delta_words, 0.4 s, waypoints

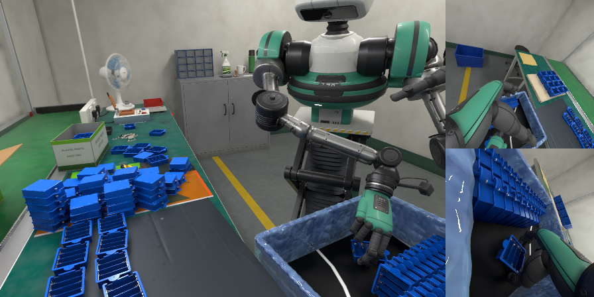R 311 463 526, -33 94 6, -27 -3 -96, 66, tips 14 7 124, 23 87 125, 6 88 126, -10 42 57, -22 41 51. L 334 112 452, -84 53 -9, -25 -23 94, 96, tips 15 12 123, 21 -106 124, 4 -106 125, -13 -107 122, -28 -104 102. Camera 1171, -1 35 94, 100 4 0

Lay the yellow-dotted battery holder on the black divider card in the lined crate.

R up 30 open 4t501498500i501502500m500501500r500499506l501498508 L right 0
